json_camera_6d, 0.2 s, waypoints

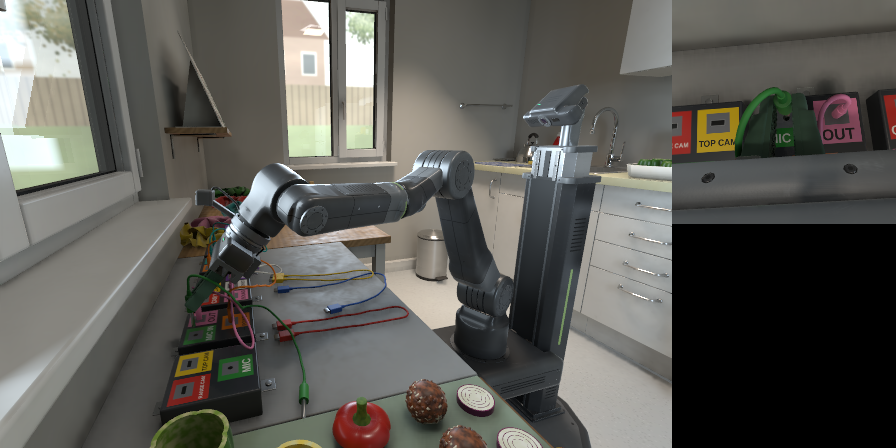R -228 122 532, -63 78 1, -28 -24 93, 12. Base. Camera 1103, -2 -97 -25
{"arm": {"position": [-0.228, 0.122, 0.532], "rotation": [-0.726, -0.582, -0.366, -0.280, -0.235, 0.931], "gripper": 0.012}, "base": [0.000, 0.000, 0.000]}

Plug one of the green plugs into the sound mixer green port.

{"arm": {"position": [-0.228, 0.126, 0.533], "rotation": [-0.726, -0.579, -0.371, -0.283, -0.239, 0.929], "gripper": 0.000}, "base": [0.000, 0.000, 0.000]}
